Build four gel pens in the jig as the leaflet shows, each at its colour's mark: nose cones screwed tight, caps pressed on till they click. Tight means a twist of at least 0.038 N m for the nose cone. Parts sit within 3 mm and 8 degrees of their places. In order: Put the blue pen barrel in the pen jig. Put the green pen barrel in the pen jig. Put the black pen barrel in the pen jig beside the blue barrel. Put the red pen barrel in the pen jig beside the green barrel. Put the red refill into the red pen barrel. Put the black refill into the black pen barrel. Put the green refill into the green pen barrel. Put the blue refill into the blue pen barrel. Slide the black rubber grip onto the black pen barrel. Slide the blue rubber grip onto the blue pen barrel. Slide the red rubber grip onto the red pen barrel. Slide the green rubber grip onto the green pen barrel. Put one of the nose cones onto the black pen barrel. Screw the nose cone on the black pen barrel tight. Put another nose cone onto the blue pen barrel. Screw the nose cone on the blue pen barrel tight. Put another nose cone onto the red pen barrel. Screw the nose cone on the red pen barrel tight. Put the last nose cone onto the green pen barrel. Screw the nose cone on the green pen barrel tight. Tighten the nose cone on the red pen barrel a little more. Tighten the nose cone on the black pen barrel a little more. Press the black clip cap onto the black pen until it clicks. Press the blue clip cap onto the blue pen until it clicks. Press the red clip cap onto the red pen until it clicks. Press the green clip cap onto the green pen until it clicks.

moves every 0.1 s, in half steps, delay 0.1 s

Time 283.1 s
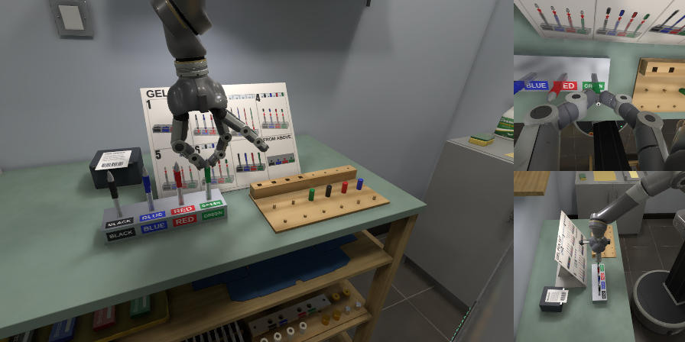C527 R473559381508600503596491528004t500483676i530625657m500510677r470625657e494428306

R500502496498604499500
R500502496500604500500
R501502494500604500500
R500502496500604500500
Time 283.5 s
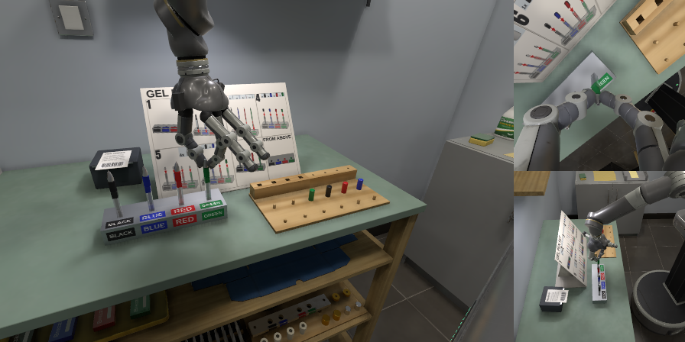C527 R473560380508600496586491450004t500483676i530625657m500510677r470625657e486435304

R499502497500604500500e482520495
R497502496500594500500
R497502496499576502500
R496500498499550502500
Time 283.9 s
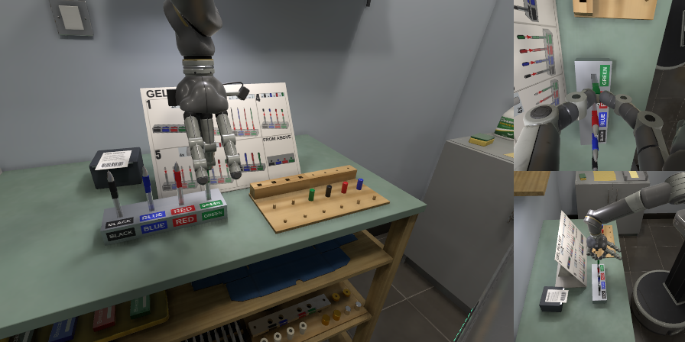C527 R473560380503600492528491404004t500483676i530625657m500510677r470625657e482439302

R498502499500520500500
hold
R498502499500498500500
hold
Rt500501500m500498499
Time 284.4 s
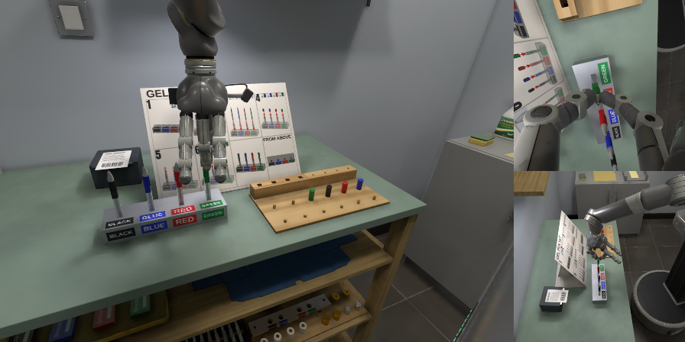C527 R473560380501600491512491401004t500483676i530625657m500510677r470625657e481441301

Rt500499500m500499500
Rt500499500m500501500
Rt500498500m500502500
Rt500497500m500503500
R500500500t500494500m500507500
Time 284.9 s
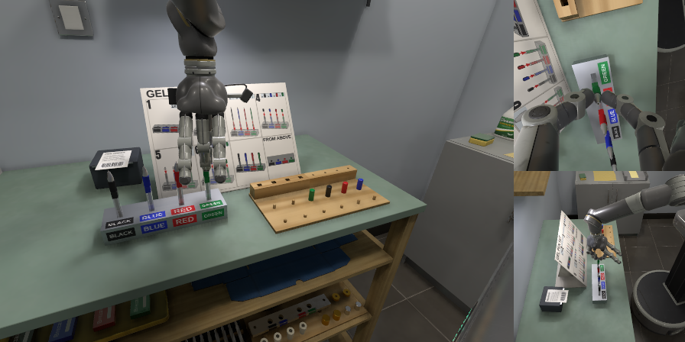C527 R473560380501600491513491401010t500480676i530625657m500513678r470625657e481440301

R500492500t500495499m500507500
R500480500t500499499
R502468501
R502456501500496500500t500501500
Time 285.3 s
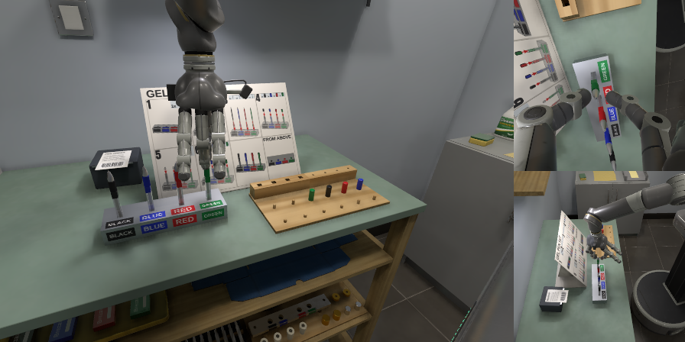C527 R473557380501600491513491401020t500476676i530625657m500520678r470625657e481439300

R500460500500482500500
R500476500500462500500
R500490500500444500500
R498494499502432501500
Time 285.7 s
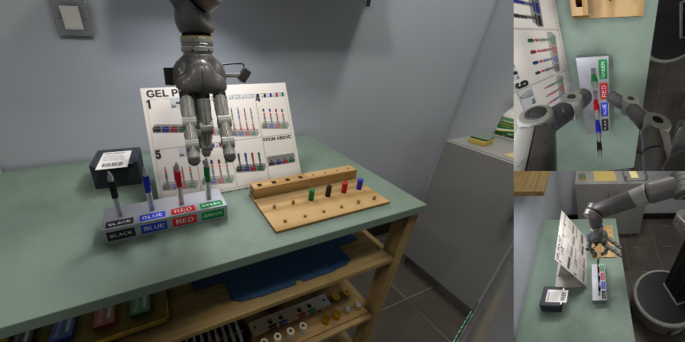C527 R473550380502600492533492406020t500477676i530625657m500520678r470625657e484435299

R498492499504428502500
R501492498502426501500
R500492500502430501500
R500492500502436501500
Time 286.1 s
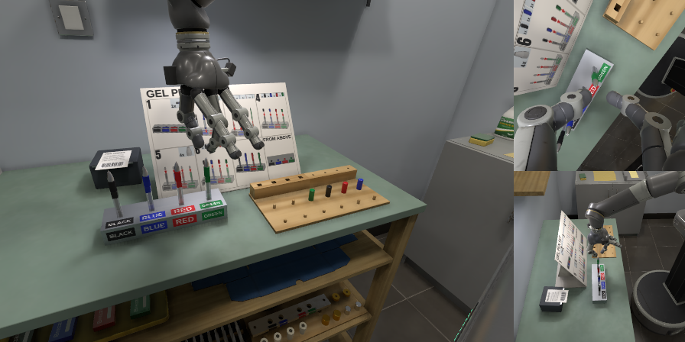C527 R473549380505600496579494438020t500477676i530625657m500520678r470625657e488430300

R500494500502448501500
R500498500499466502500
R500500500499484502500
hold
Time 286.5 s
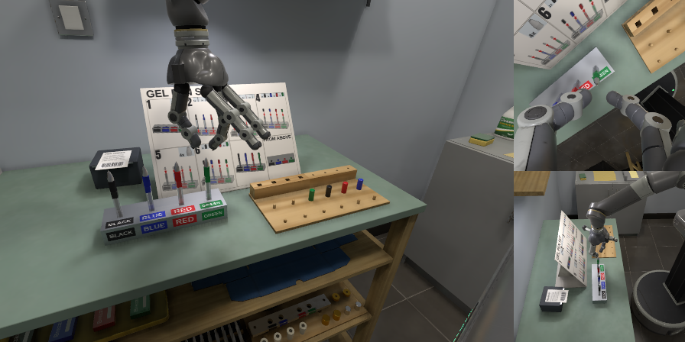C527 R473548380505600498595495469020t500477676i530625657m500520678r470625657e492426300

hold
Rm500501500
Rt500490504m500510503
Rt500468508m500533507
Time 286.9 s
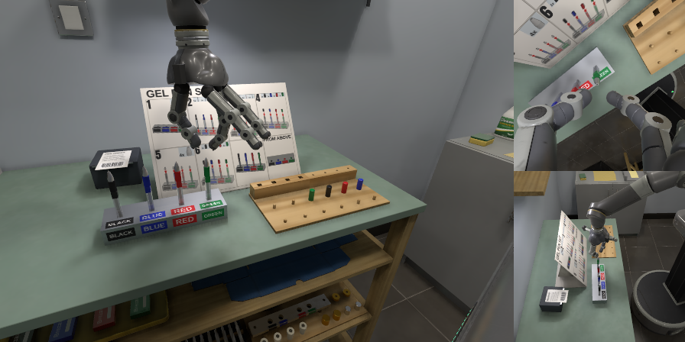C527 R473548380505600498595495469021t500477676i530625657m500521678r470625657e492426300

Rt500445504m500550504
Rt500445498m500554497
Rt500458492m500539493
hold
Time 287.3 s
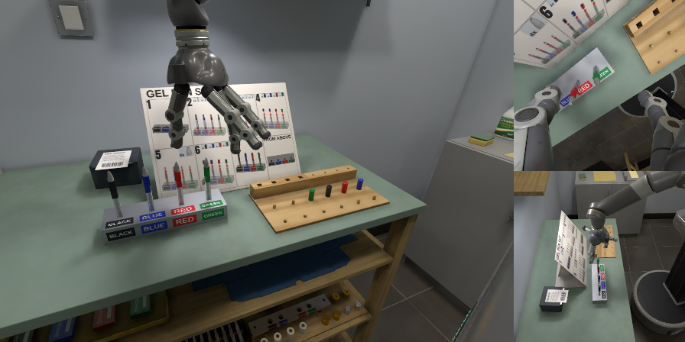C527 R473548380505600498595495469131t500423682i530625657m500577682r470625657e492426300

hold
hold
R500502500500492500500t500502499m500496500
R500504500500480500500t500511500m500488500
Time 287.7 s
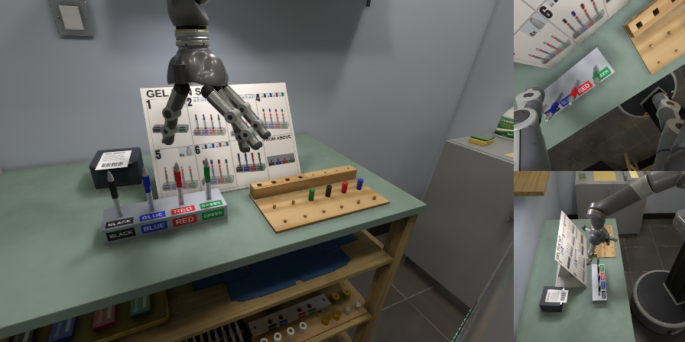C527 R473548380505600498595495470153t500409676i530625657m500590678r470625657e492426300

R500504500500464500500t500511500m500488500
R500504500500448500500t500510499m500489499
R500504500500438500500t500508499m500489499
R500504500500432500500t500507500m500489500
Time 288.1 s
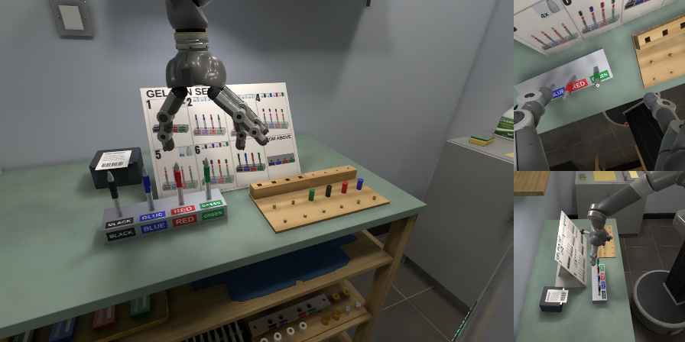C527 R473549380505600500600495502129t500422676i530625657m500574678r470625657e494425302

R500506500500428500500t500506500m500488500
R501504498500428500500t500507500m500487500
R501504498500430500500t500508499m500488500
R500504500500430500500t500508499m500488500
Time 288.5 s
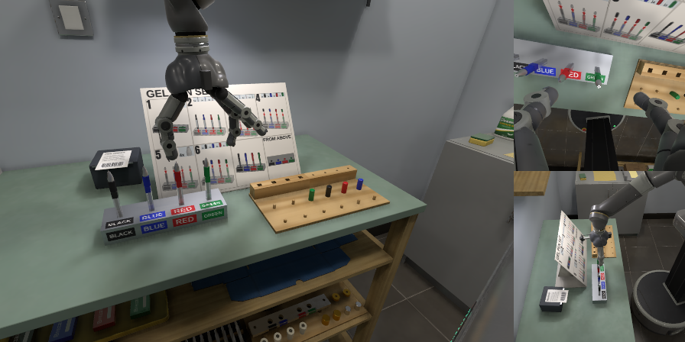C527 R473550380505600503584495555106t500430676i530625657m500559678r470625657e499422304

R500504500500428500500t500509500m500488497
R502502501500430500500t500509500m500488492
R502504501500430500500t500510500m500487485
R500504500499430502500t500510500m500488486
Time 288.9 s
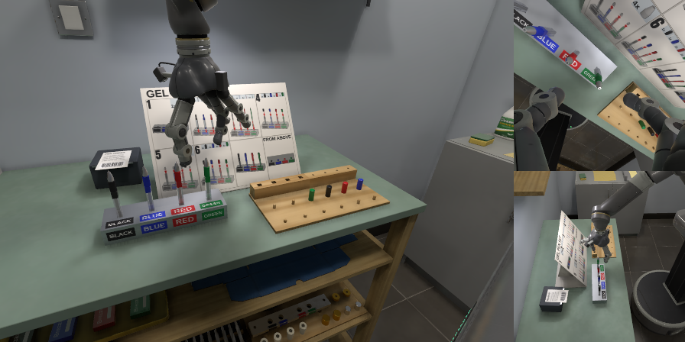C527 R473551380503600505542494591080t500439676i530625657m500542672r470625657e504420307

R500504500499430502500t500510500m500489491
R502502501500428500500t500511495m500490497
R500502500500428500500t500512490m500489499
R500504500500430500500t500512485m500494499
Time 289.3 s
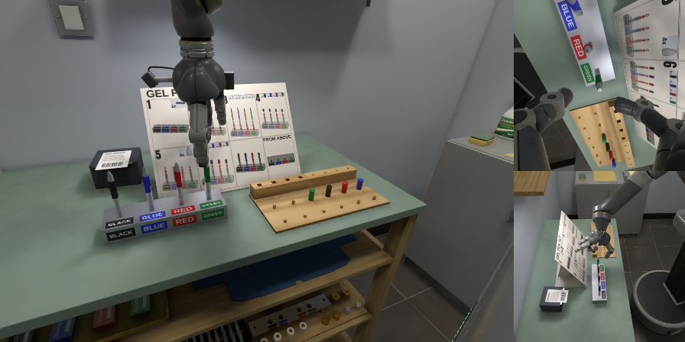C527 R473551380500600505487495599052t500453673i530625657m500528661r470625657e510419311

R502506501500430500500t500513486m500495499
R502504501500430500500t500510491m500496500
R502504501500428500500t500507496m500497500
R500504500499428502500t500505500
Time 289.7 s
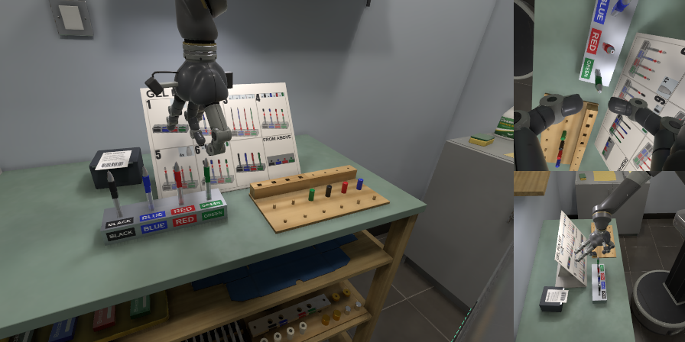C527 R473552380497600505437494578030t500468657i530625657m500521660r470625657e516419315

R500506500497430501500t500505501
R501506503500430500500t500507501
R501506503500434500500
R500504500500444500500t500501500
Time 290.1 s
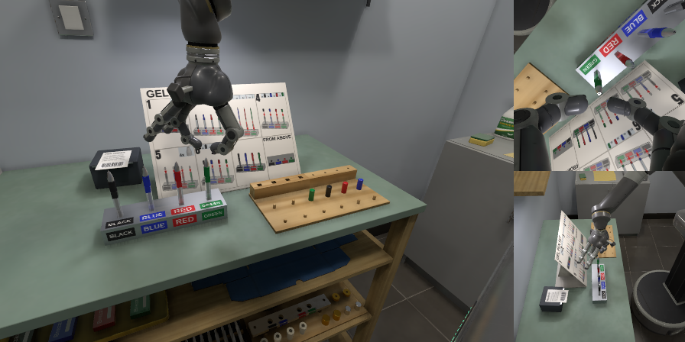C527 R473554380495600502406495533023t500474658i530625657m500520660r470625657e522420320

R500506500500462500500t500502498i500497502m500494497r500498502
R500506500500480500500t500502500i500500501m500500501r500501500
R499504502500492500500t500503499i500499501m500495499r500498502
Rt500501501i500502499m500503502r500500499
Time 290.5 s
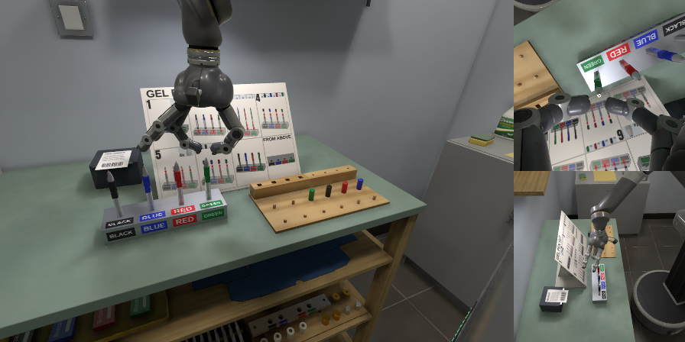C527 R473555380495600501400495508018t500477657i530624658m500518659r470625657e525421323

Rm500502501r500501499
Rr500505496
hold
R501506498m500501500r500502498
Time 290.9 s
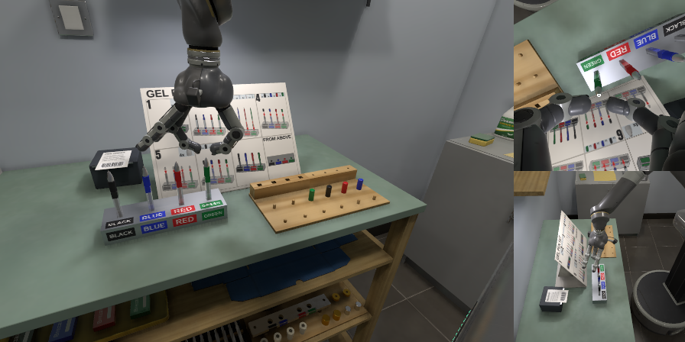C527 R473555380495600501400495508019t500477658i530625657m500519660r470624658e525422323

R503514499
R502524501
R499532502
R498528499
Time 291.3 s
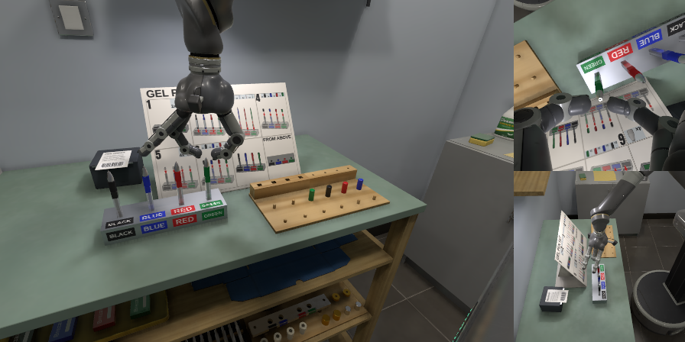C527 R473558380495600501400495508020t500477658i530625657m500520660r470625657e524423324

R500518500
hold
hold
hold
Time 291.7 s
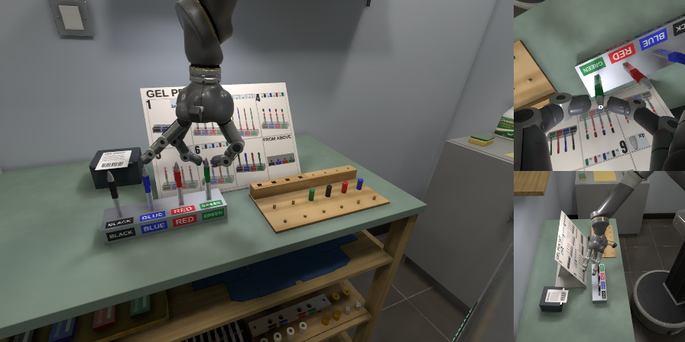C527 R473562381495600501400495508020t500477658i530625657m500520660r470625657e523425326

R498500499
R496500500
hold
hold
hold
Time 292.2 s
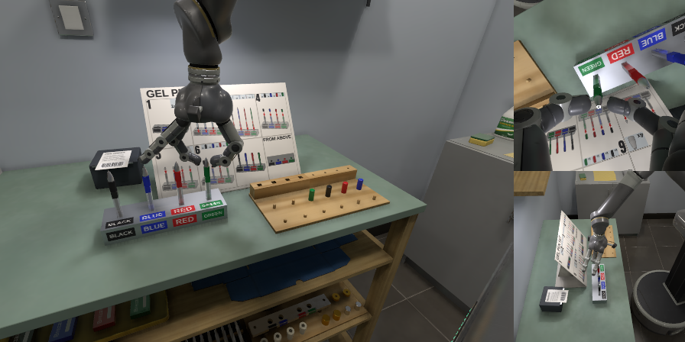C527 R472562381495600501400495508020t500477658i530625657m500520660r470625657e523426326

Rt500506500m500495500
hold
Rm500495500
Rt500504500m500495500
Rt500503500m500495500
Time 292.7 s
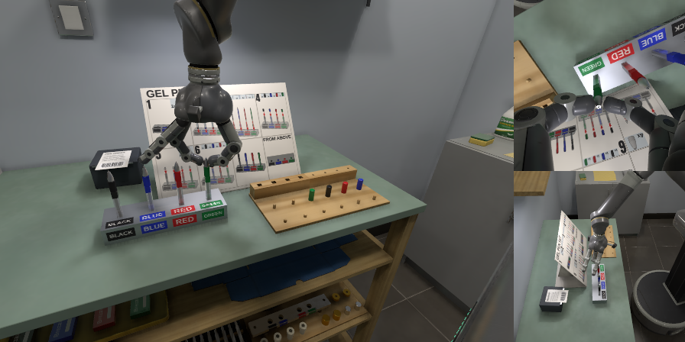C527 R472562381495600501400495508009t500483658i530625657m500515660r470625657e523426326

Rt500504500m500495500
Rt500502498m500495497r500499501
Ri500497502m500495496r500496504
Rt500503498i500497503m500494497r500495504
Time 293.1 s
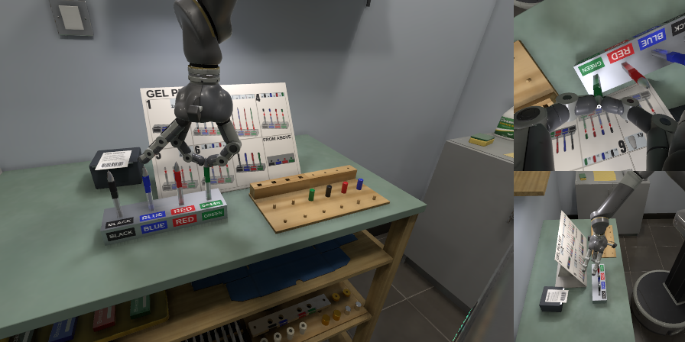C527 R472562381495600501400495508004t500484658i530625657m500512660r470624657e523425326

Ri500497503r500497503
Rt500504498i500495504m500494498r500497502
Rt500505497i500497502m500493497r500496503
hold
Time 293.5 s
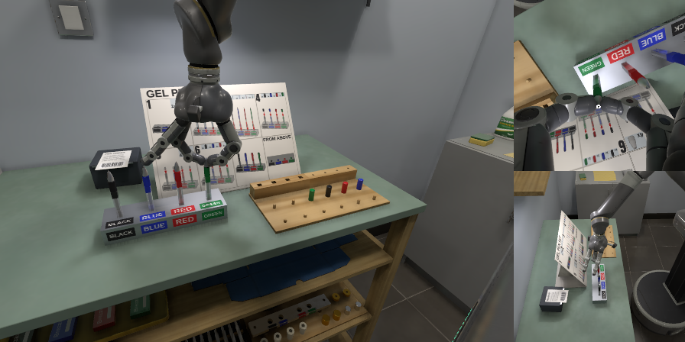C527 R472562381495600501400495508004t500484658i530618663m500511660r470619662e523425326

Rt500506497i500503497m500492496r500496503
hold
Rt500507496i500504497m500490495r500497502
hold
Rm500489494r500498502
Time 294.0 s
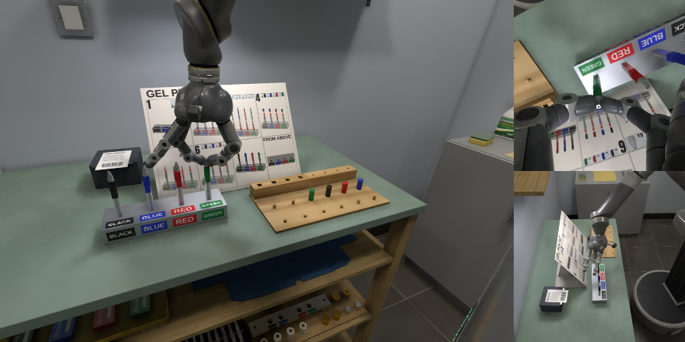C527 R472562381495600501400495508004t500484658i530615666m500511660r470614665e523425326

hold
Rt500508495i500500499m500488493r500497502
Rt500509495m500487493r500499500
hold
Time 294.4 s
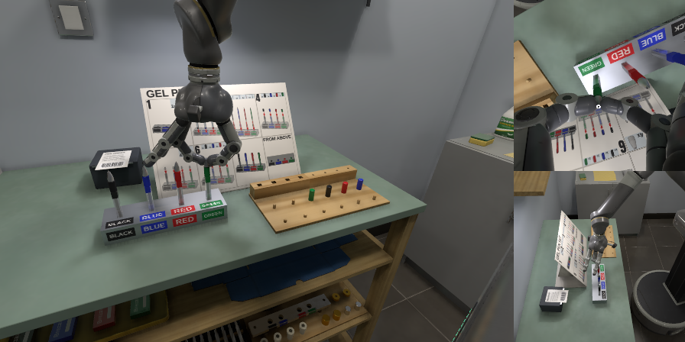C527 R472562381495600501400495508004t500484658i530615665m500511660r470611668e523425326

Rt500510494i500502498m500485492r500498501
hold
Rt500511494i500504497m500484491r500496502
hold
Rt500511493m500483490r500498502
R500502500500512500500t500512493i500503497m500482489r500498501
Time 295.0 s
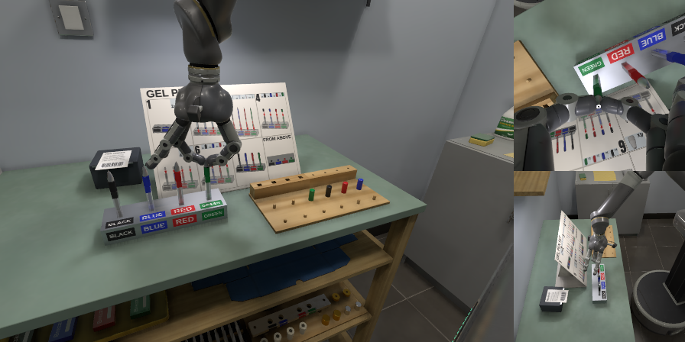C527 R472562381495600501400495508003t500485658i530611668m500511660r470607669e523425326

R500502500500536500500
R500502500500560500500t500513492i500503498m500480488r500498501
R500502500500580500500
R500502500500590500500t500513491i500504497m500479487r500498501
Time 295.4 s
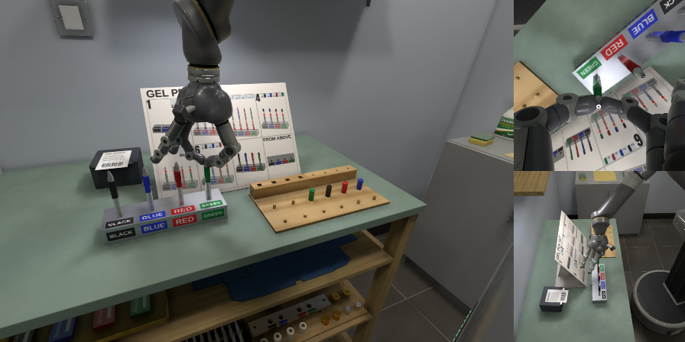C527 R472562381495600502409495541003t500485658i530610669m500511660r470605670e520425324

R500502500500594500500
R500502500500594500500t500514491i500499500m500478486r500497502
R500502500500594500500t500515490i500497502m500477485
R500502500500594500500i500495503r500498502
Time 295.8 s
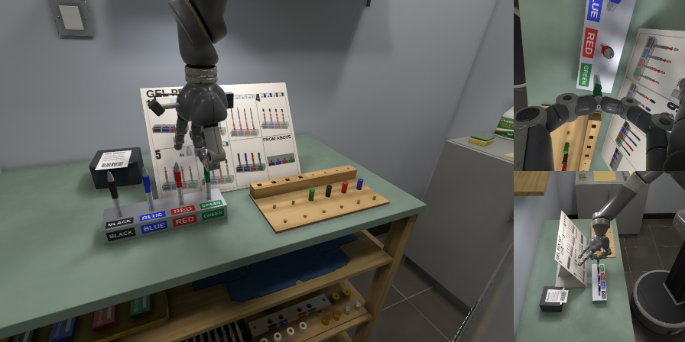C527 R472562381498600505458495590004t500485658i530612667m500511660r470603672e512424318

R500502500500594500500i500494504m500476484r500498501
R500502500500594500500t500516489m500475483r500497501
R502502501501594498500i500495503
R502504501501586498500t500517489m500474482r500498501
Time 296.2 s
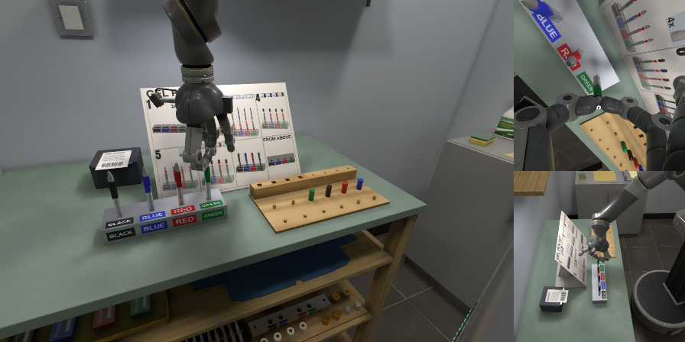C527 R472562381501600505519495598004t500485658i530606671m500511660r470600674e504425313

R500504500500572500500m500473481
R501502498500548500500t500517488i500497501r500498501
Rt500518488i500497501m500472480r500498501
R500504500500506500500i500496502m500471479r500498501
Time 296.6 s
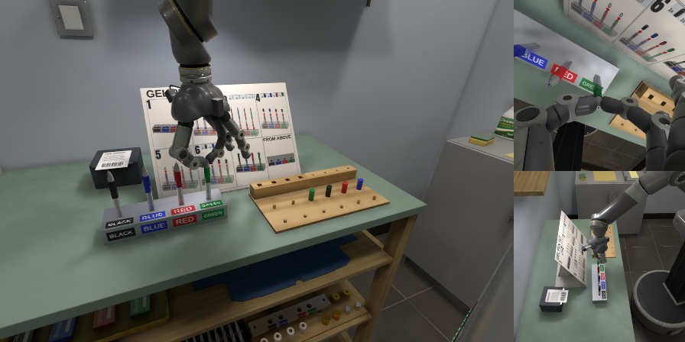C527 R472562381504600504567495574003t500485658i530601673m500511660r470598675e497428309

R500504500500502500500t500518487i500495502r500498501
hold
R500500500
Ri500498501r500498501
hold
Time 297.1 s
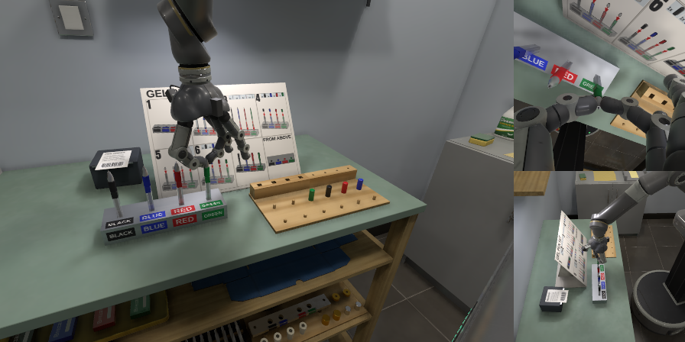C527 R472562381504600504567495574003t500485658i530595676m500511661r470595676e497428309

hold
Rt500512493m500481488
Rt500502499i500501500m500496498r500501500
Rt500499500m500501500
Rt500497500m500503500
Rt500496500m500504500
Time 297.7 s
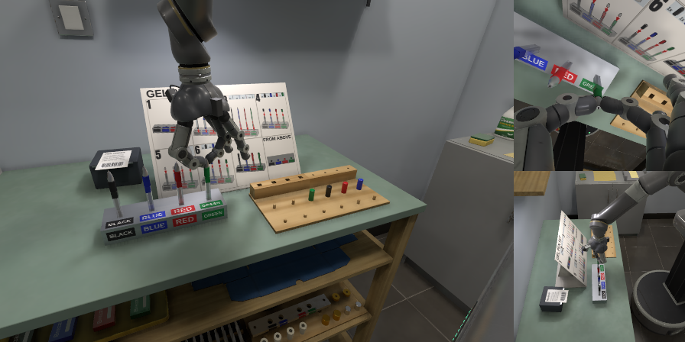C527 R472562381504600504567495574004t500485658i530596676m500511661r470596676e497428309

Rt500493500i500505497m500507500r500505497
Ri500515491m500507500r500515491
Rt500497500i500520488r500520488
Ri500516490m500502500r500519488
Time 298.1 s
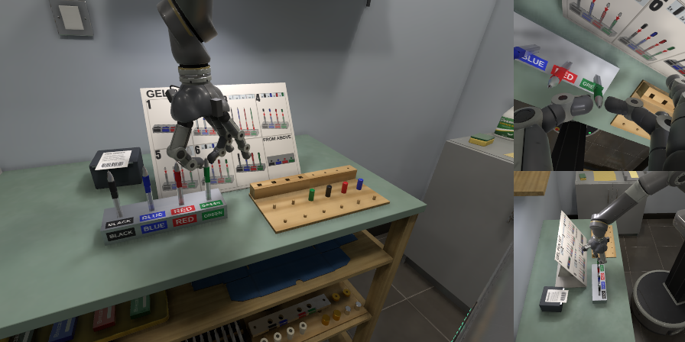C527 R472562381504600504568495574017t500479658i530601673m500518660r470602673e497428309

Ri500513490r500513490
Ri500509493r500508493
Ri500507495
hold
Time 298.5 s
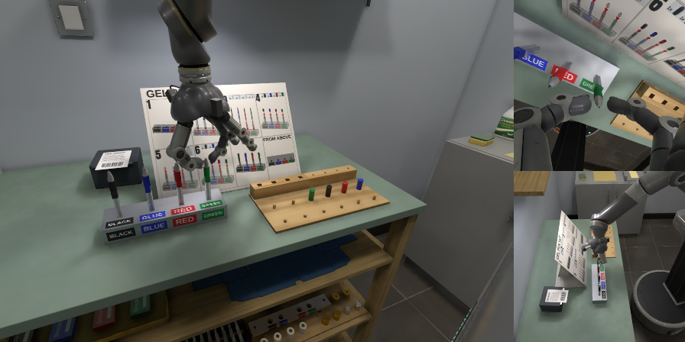C527 R472562381504600504568495574020t500478658i530621660m500520661r470621660e497428309

Rr500502499
R500496500i500501499
R501486498i500502498
R501476498500498500500
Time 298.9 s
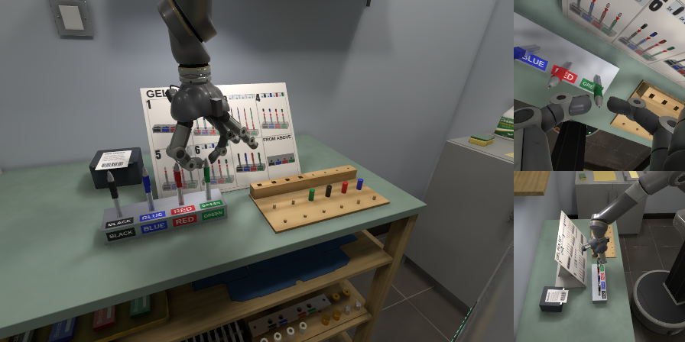C527 R472562381504600504568495574020t500478658i530623659m500520661r470625657e497428309

R500468500500490500500
R496468498500478500500i500503497
R493474496500460500500
R489482494500444500500
